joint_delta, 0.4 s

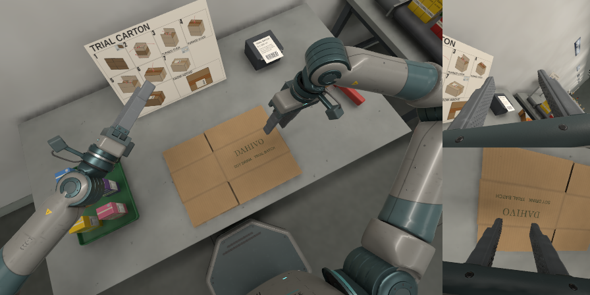R joints 112 56 -86 112 -63 94 -118, 510 -257 190, 0 22 -98, 2 97 22, 47. L joints 108 47 -97 113 9 -11 -36, 698 33 353, 59 -81 3, -54 -36 76, 73. Torso joints 524. Base. Camera 349 -12 807, 28 -11 -95, -47 -88 -4

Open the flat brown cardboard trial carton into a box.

R481537507498498490462493 L493497498495334680346493 B500500500
